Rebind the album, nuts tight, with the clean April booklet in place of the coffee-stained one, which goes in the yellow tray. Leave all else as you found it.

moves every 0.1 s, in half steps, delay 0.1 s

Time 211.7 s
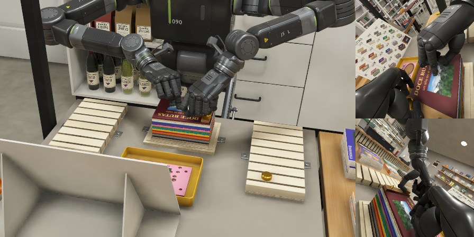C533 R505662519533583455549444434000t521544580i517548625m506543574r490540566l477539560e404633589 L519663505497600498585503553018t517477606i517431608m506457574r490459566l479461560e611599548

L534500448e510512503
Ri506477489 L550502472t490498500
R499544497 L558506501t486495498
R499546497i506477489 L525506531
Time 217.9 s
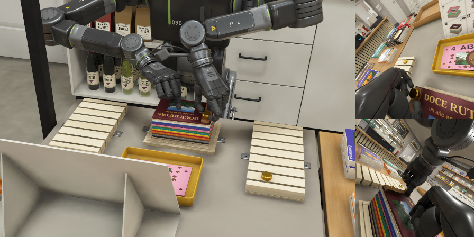C533 R505662519533583455549444434000t521544580i517548625m506543574r490540566l477539560e404634588 L524662505500600500447500585019t517477606i517429607m506457574r490459566l479461560e587597539

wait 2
L499502497
L500504496t500497500i500503500
Lt500495500i500505500
hold
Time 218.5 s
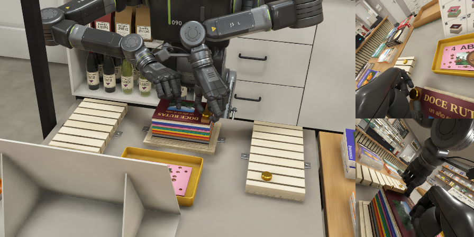C533 R505662519533583455549444434000t521544580i517548625m506543574r490540566l477539560e404634588 L524663505500600500447500585018t517476606i517430607m506457574r490459566l479461560e587597539

Li500505500
Lt500503500i501505500
Lt500502500i500501500
Lt501491497i502508496m500500498r500500499l500499499
Lt502481492i503517490m500500497r500500497l500500497
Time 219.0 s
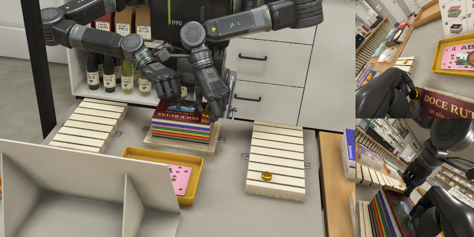C533 R505662519534583455549444434000t521544580i517548625m506543574r490540566l477539560e404633588 L525663504500600500447500585013t517474607i518435608m506457574r490459566l479461560e587597539

Lt503475487i505522485m500500497
Lm500500497r500500497l501500497
Lt503475486i505524485m500500497r500500497
Lt503475486m500500497l501499498
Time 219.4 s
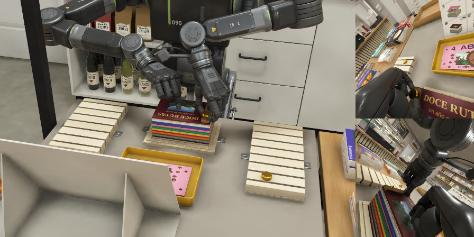C533 R505662519534583455549444434000t521544580i517548625m506543574r490540566l477539560e404633588 L525663504500600500447500585010t517471606i518436607m506457570r490459562l479461556e587597539

Lm500500497r500500497l500500498
Li505525484m500500497l500500498
hold
Lm500500497r500499498l500499498
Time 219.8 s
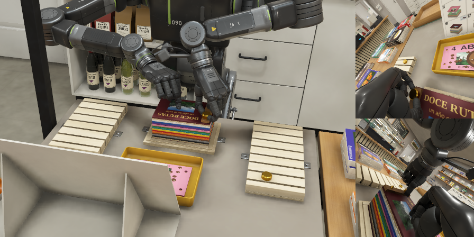C533 R505662519533583455549444434000t521544580i517548625m506543574r490540566l477539560e404634588 L525663505500600500447500585010t517471607i518436608m506456566r490460559l479461554e587597539

L501502498500514500500
L501502498500536500500
L504502497500554500500m500499499r499499498l500499499
L504502497500562500500e554500517
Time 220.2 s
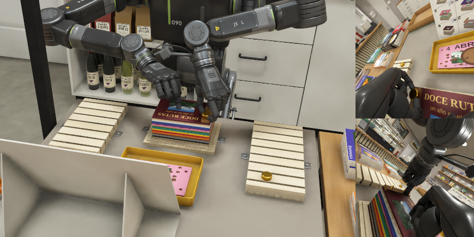C533 R505662519534583455549444434000t521544580i517548625m506543574r490540566l477539560e404634588 L525663504500600500460500592010t518471607i518436608m506456564r490459557l479460552e589597540

L504502497500564500500
L502502496500564500500
L502502496500564500500
L502502496500562500500e550508521
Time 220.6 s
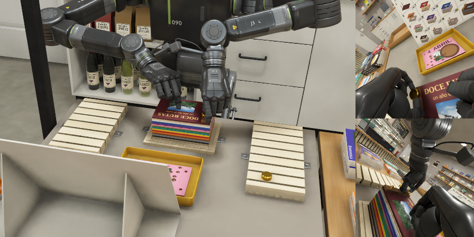C533 R505662519534583455549444434000t521544580i517548625m506543574r490540566l477539560e404634588 L525663504500600500502500600011t519471607i518436608m506456563r490458556l478459551e600598543

L502502496500562500500
L500502496500564500500
L500502496500564500500
Ri505479490 L500502496499564502500
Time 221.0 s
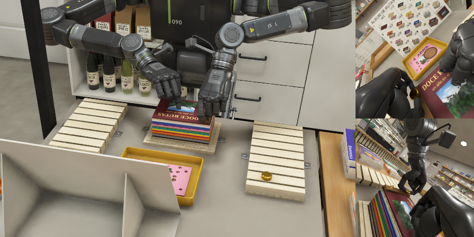C533 R505662519533583455549444434000t521544580i517548625m506543574r490540566l477539560e404633589 L525663504501600500543500590011t520471607i518436608m506456563r490458556l478459551e609600547

L500502496501562503500
L500502496502562501500
Ri504481491 L500502496500564500500t499475485i506525483m500499499r500499500
Ri504481491 L500502496500564500500e506516501
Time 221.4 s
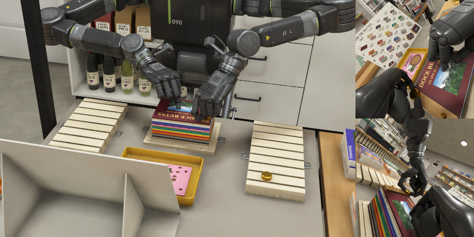C533 R505662519533583455549444434000t521544580i517547624m506543574r490540566l477539560e404633589 L525663504500600500576500564011t520471607i518436608m506455563r490458556l478459551e614603549

L500502496500564500500
L500502496500562500500
L500502496502564501500
Ri504482491 L500502496502564501500
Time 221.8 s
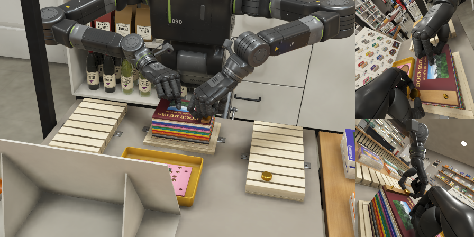C533 R505662519533583455549444434000t521544580i517547624m506543574r490540566l477539560e405633589 L524663504501600499596500527011t520471607i517436608m506455562r490457556l478459551e614607548

L500502496502564501500
L500502496500564500500
Ri504480491 L498502495502550501500e467512481
L500502496502528501500
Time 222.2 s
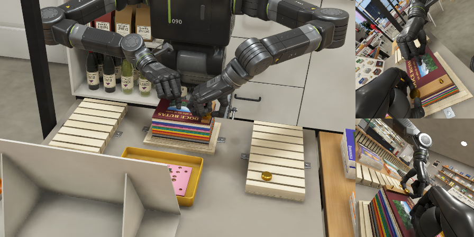C533 R505662519533583455549444434000t521544580i517549625m506543574r490540566l477539560e404633589 L524663504500600499599500485011t520471607i517436608m506455562r490457556l478459551e609613545

L500502496
hold
Lt498475485i506525482
Ri504481491 Lt498481489i504520487
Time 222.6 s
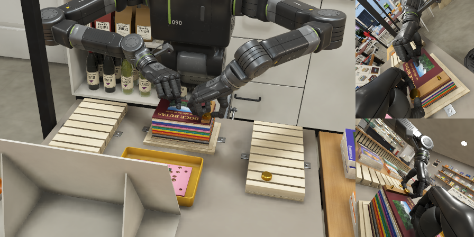C533 R505662519533583455549444434000t521544580i517547624m506543574r490540566l477539560e404633588 L524663504500600500597500478011t520471607i517436608m506455562r490457556l478459551e606613543

L500500496500498500500t499493497i502508497
L500500496500496500500t500501500i499500500
Ri504482492 L501500498t500502500i499499500
L501500498500492500500t500502500i499498500
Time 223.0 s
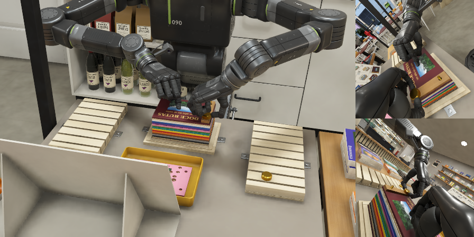C533 R505662519533583455549444434000t521544580i517547624m506543574r490540566l477539560e404633588 L524663504500600499598500479012t520472607i517435609m506455562r490457556l478459551e607613543

Ri504483492 L501500498500458500500t500503500i500498500
Ri504482491 L501498498500422500500t499505500i499494499m500501502r500501501l500501501e541466525
L503498499502410501500t498503499i500495499m500502506r500502504l500501504e539450529
Ri504482491 L500498500501414503500t498501499i500497499m500502507l500501503
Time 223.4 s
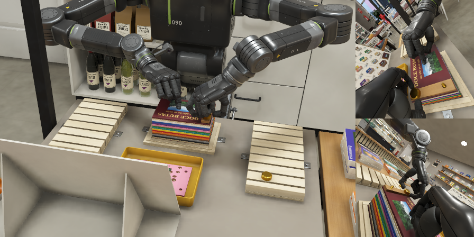C533 R505662519533583455549444434000t521544580i517548625m506543574r490540566l477539560e404633588 L525663504501600499599500514019t520477607i517430608m506455564r490458557l478459552e611610546

L500500500502420501500t498500500m500501507r500501507l501501506
L497500501500422500500i500501500m500500506
L498500499500422500500t499500500r500500504l501501504e491480500
L499500497500418500500r500500502
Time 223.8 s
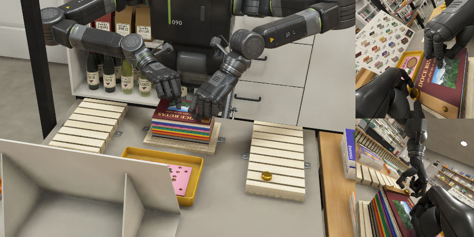C533 R505662519533583455549444434000t521544580i517548625m506543574r490540566l477539560e404633588 L525662504500600500577500563019t518477607i517429608m506457573r490460564l479461558e614601550

L499500497500410500500l500500501
L499500497500402500500m500500501r500500501
Ri504481491 L498500499500394500500e426476469
L498502499500388500500
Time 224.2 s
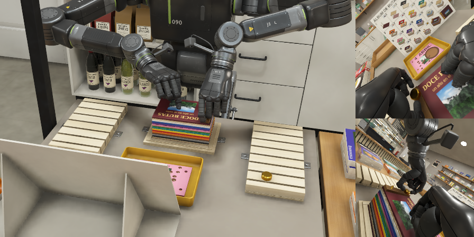C533 R505662519533583455549444434000t521544580i517548625m506543574r490540566l477539560e404633589 L525662504500600500526500597019t517477606i517430608m506457574r490460566l479461560e609599547

L498500499500386500500
L500502500501390498500e397494469
Ri504480490 L500502500501426498500
L500502500501466498500
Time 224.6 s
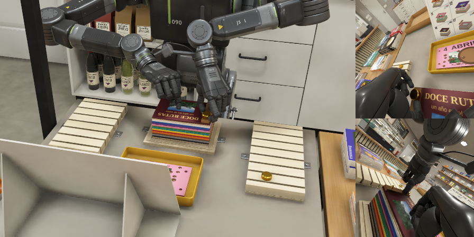C533 R505662519533583455549444434000t521544580i517549625m506543574r490540566l477539560e404633589 L525662504499600499454500589019t517477606i517430608m506457574r490460566l479461560e591596541

hold
L501500498501498498500
Ri504480490
hold
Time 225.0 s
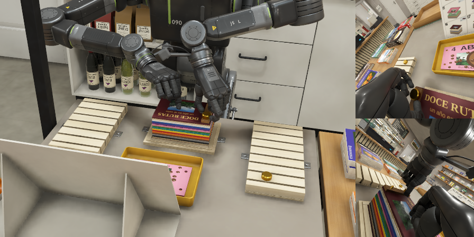C533 R505662519533583455549444434000t521544580i517548625m506543574r490540566l477539560e404633589 L525662505500600499447501585019t517477606i517430608m506457574r490460566l479461560e587595540

L499502497
Ri504479490 L500506496503500499500
Lt500495500i500505500
hold
Ri504481491 L501502498502500501500i501505500
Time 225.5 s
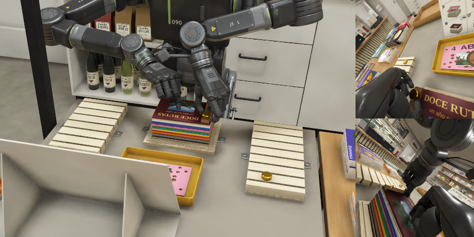C533 R505662519533583455549444434000t521544580i517548624m506543574r490540566l477539560e404633589 L525663504501600500447500585017t517476607i517431608m506457574r490460566l479461560e586596540

Lt500502500i501505500
Li501505500
Lt500493497i501507497m500500499r500500499l500500499
L498502499t502482493i503515491m500500497r500500497l501500497
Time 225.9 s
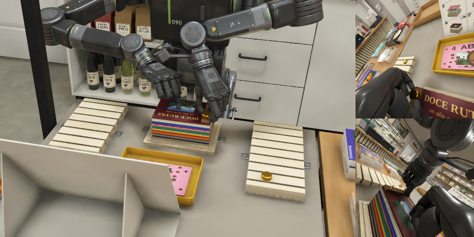C533 R505662519533583455549444434000t521544580i517548624m506543574r490540566l477539560e404633588 L525663504500600501447500585014t517475607i518436608m506457574r490460566l479461560e587596540

Lt503474487i505522484
Lm500500497r500500497l501499497
Lt503474486i505525483m500500497r500500497l501500497
Lt503477488i505522486m500500497l500500498
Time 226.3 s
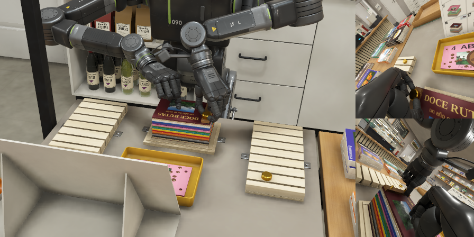C533 R505662519533583455549444434000t521544580i517548624m506543574r490540566l477539560e404633588 L525663504500600501447499585011t517472606i518436608m506457571r490460563l479461557e586596540

Lt503479489i505521487m500500497r500500497l500500498
Lt503477487i505524484m500500497l500500498
Lt503474485i506525482m500500497r500499497l500499498
Ri504482491 Lm500500497l500499498
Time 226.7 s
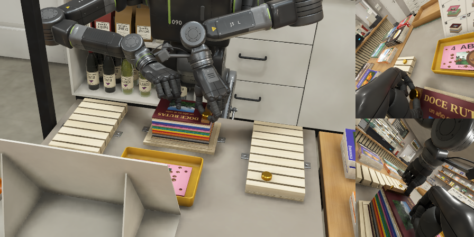C533 R505662519533583455549444434000t521544580i517548624m506543574r490540566l477539560e404633588 L525663504500600501447499585011t517472607i518436608m506457567r490460559l479461554e586596540

L501502498500502500500m500500497r500499498
Ri504481491 L501502498500522500500m500499498r500499498l500499499
L502502496500544500500
Ri504480490 L502502496500558500500e554500514
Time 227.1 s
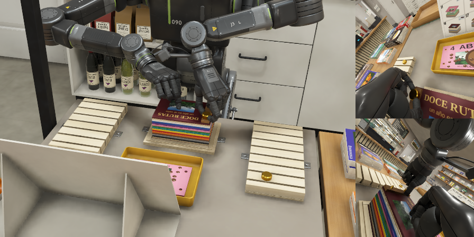C533 R505662519534583455549444434000t521544580i517549625m506543574r490540566l477539560e404633589 L525663504500600501451499587011t518472607i517436608m506456564r490459557l478459552e588596540

L502504496500564500500i506526482m500499499r499498499l500499499
L502504496500564500500
L500502496500564500500e555506519
L500502496500564500500
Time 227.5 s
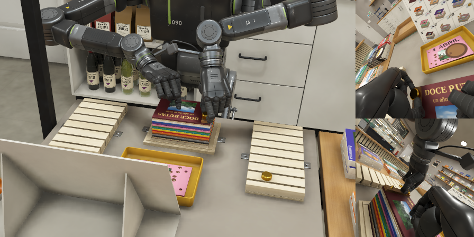C533 R505662519533583455549444434000t521544580i517549625m506543574r490540566l477539560e404634588 L525663504501600501490499599011t521472607i518436608m506455563r490457556l478458551e598597543

Ri504480490 L497502496500564500500
L497502496500564500500
L497502496502562501500e540510518
Ri504479490 L499502497502564501500
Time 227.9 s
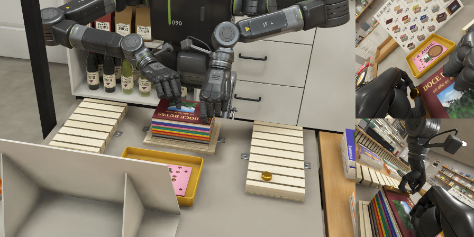C533 R505662519533583455549444434000t521544580i517549625m506543574r490540566l477539560e404634588 L525663504501600500532500595010t523471607i518437608m506455562r490457555l478458551e608599546

L499502497500564500500
L499502497500564500500t496476485
Ri504480490 L499502497500562500500
L499502497500562500500
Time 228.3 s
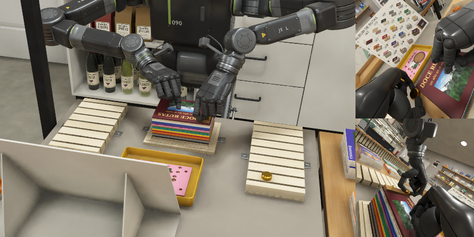C533 R505662519533583455549444434000t521544580i517548624m506543574r490540566l477539560e404634588 L525663504501600500569499573010t523471607i518437608m506455562r490457555l478458551e614601549

L499502497500564500500
L500502496500564500500
L500502496500564500500e487528486
L499502497500566500500
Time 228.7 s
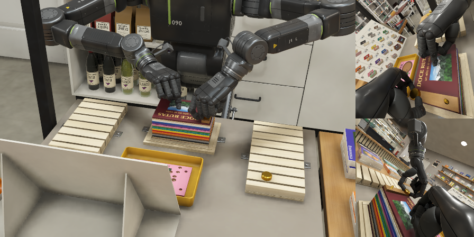C533 R505662519533583455549444434000t521544580i517548625m506543574r490540566l477539560e404633588 L525663504501600499590500543010t523470607i518437608m506455562r490457555l478458551e614606548

L498502499501564498500t493476485i506525481
L497502501501552498500
L499502502500538500500
L502500496499484502500
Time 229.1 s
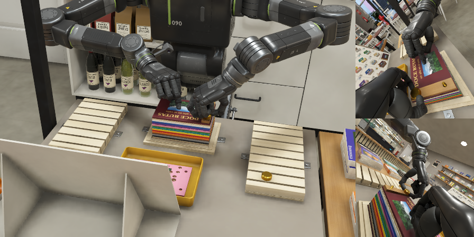C533 R505662519533583455549444434000t521544580i517548625m506543574r490540566l477539560e404634588 L524663503501600500600499500009t527470607i517437609m506455562r490457555l478458551e610611545

hold
Lt491477485i506526480
Ri504479489
hold
